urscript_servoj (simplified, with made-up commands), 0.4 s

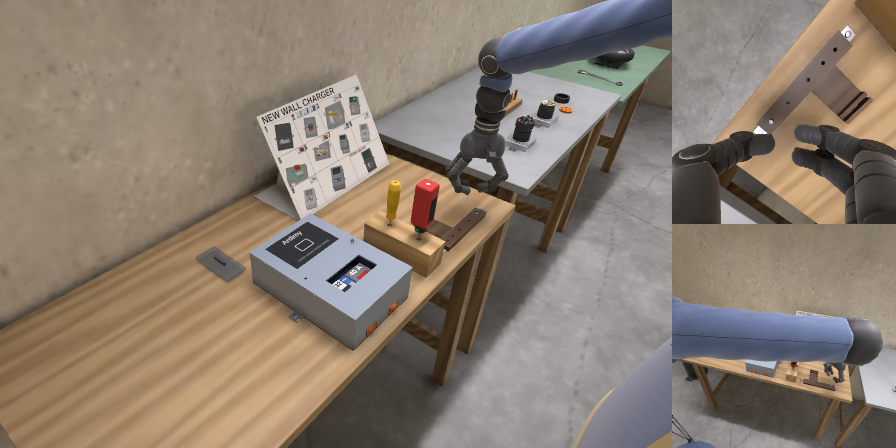R joints 83 76 -113 70 -61 8 50, 601 -879 88, -1 0 -100, 80 60 -1, 20, tips 0 -22 159, 15 21 160, -15 20 160. Torso joints 923. Base. Camera 202 212 790, 50 -63 -60, -77 -64 2
servoj([1.4440, 1.3288, -1.9713, 1.2286, -1.0708, 0.1331, 0.8650])
rq_move(221)
set_thumb([0.000, -0.022, 0.159])
set_index([0.015, 0.021, 0.160])
set_middle([-0.015, 0.020, 0.160])
set_torso([0.923])
set_base([0.000, 0.000, 0.0000])

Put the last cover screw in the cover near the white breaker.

servoj([1.3481, 1.3153, -1.9564, 1.1711, -0.9904, 0.1585, 1.0014])
set_middle([-0.015, 0.021, 0.160])
set_base([0.000, 0.000, 0.0002])
